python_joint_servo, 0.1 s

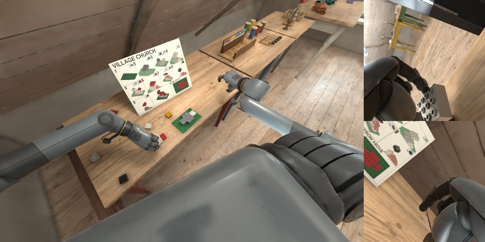R joints -34 59 9 121 9 -25 33, 495 -478 139, 46 -27 -85, 89 15 43, 36, tips 17 10 123, 27 82 125, 6 43 75, -13 40 67. L joints 52 55 -68 119 116 -57 -112, 371 -11 65, 12 -52 -84, 92 37 -10, 26, tips 13 -14 123, 26 -70 125, 6 -44 68, -13 -40 59. Torso joints 602. Camera 113 -30 602, 49 -23 -84, -43 -90 0
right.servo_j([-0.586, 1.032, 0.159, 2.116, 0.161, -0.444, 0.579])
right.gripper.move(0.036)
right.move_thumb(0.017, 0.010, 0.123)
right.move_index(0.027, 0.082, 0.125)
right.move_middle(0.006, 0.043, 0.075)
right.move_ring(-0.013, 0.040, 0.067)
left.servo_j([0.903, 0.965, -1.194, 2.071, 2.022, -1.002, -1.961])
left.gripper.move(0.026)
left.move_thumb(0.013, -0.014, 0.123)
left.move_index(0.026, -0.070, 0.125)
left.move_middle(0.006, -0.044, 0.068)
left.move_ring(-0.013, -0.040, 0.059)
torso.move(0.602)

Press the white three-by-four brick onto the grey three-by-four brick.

right.servo_j([-0.587, 1.033, 0.160, 2.117, 0.162, -0.444, 0.579])
right.move_thumb(0.016, 0.010, 0.123)
right.move_index(0.027, 0.081, 0.125)
right.move_ring(-0.013, 0.040, 0.066)
left.servo_j([0.951, 0.960, -1.278, 2.163, 1.807, -0.712, -1.593])
left.gripper.move(0.011)
left.move_thumb(0.021, -0.052, 0.112)
left.move_index(0.023, -0.034, 0.109)
left.move_middle(0.006, -0.044, 0.066)
left.move_ring(-0.013, -0.041, 0.057)
